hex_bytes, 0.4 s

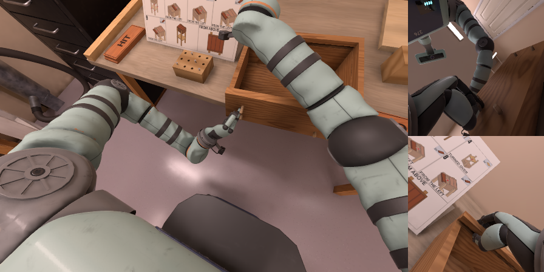R 125 360 454, 12 97 22, 46 -25 85, 11, tips 12 48 98, 22 70 106, 5 73 107. L 42 390 241, 64 -24 73, -26 83 50, 0, tips 18 -36 68, 15 -36 103, 5 -37 62. Base. Head 27 50. Camera 1179, -13 91 39, 99 15 0

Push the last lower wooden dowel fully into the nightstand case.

800800800800800800FFF8008008008008008008008008007F3801818800800800FFF8008008007FD7DC810800800800800800800800800
